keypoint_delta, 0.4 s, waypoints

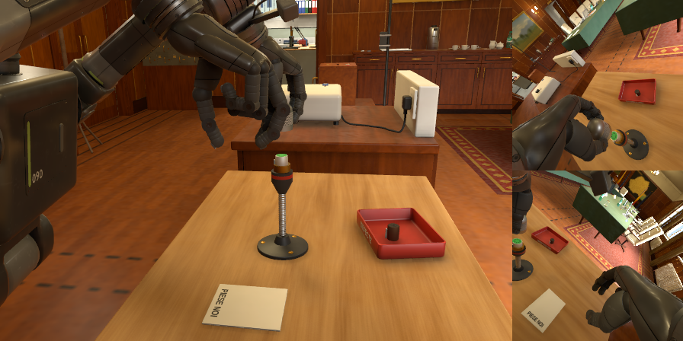R -22 114 493, 1 100 0, 100 -1 0, 36, tips 15 21 124, 24 72 125, 6 72 125, -10 41 66, -22 39 59. L 40 139 732, 0 100 0, -69 0 -72, 29, tips 14 -24 124, 24 -68 125, 7 -69 126, -10 -43 56, -22 -42 51. Base. Camera 1187, -1 30 95, 100 3 0

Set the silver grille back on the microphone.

R501500500495501500504500499t500500500m500500500r500500500l501500500 L500538499510500511490500490t503469489i497515496m500514495r500500500l501501501 B500500500
